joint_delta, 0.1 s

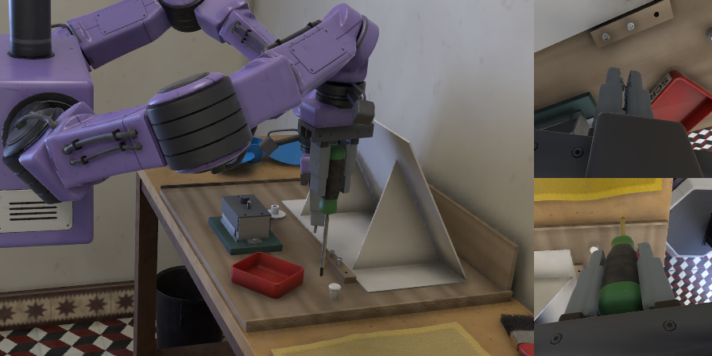R joints 132 58 67 109 -26 -117 -14, 453 -247 1074, 0 1 -100, -98 -20 0, 30. L joints 120 4 54 81 -36 -73 53, 527 -26 927, 9 -4 -100, -48 -88 -1, 8. Torso joints 710. Base. Camera 29 -1315 1486, 28 90 -34, 96 -27 7

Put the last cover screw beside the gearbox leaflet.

R500500500499501500500470 L468372448341559497704498 B500500500
